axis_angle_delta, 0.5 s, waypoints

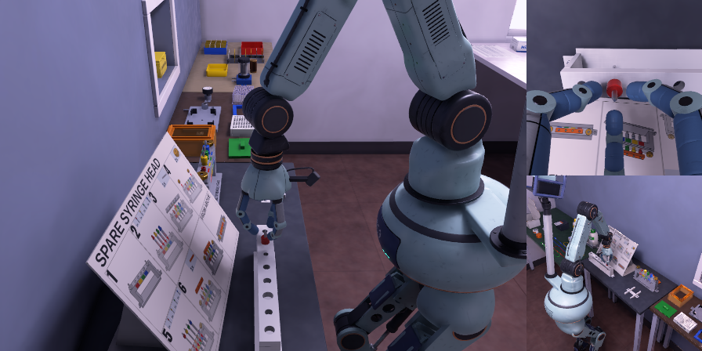R 350 95 914, 0 0 -100, 52 86 0, 27, tips 0 -22 147, 19 11 146, -18 11 147. Base. Camera 401 823 1452, -5 -87 -49, -100 5 1

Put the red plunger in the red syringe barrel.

position: 0.0 0.0 -2.1; rotation: 0.99 0.12 0.04 0.3; thumb: 0.0 0.0 0.0; index: 0.0 0.0 0.0; middle: 0.0 0.0 0.0
base: 0.1 -0.1 0.0
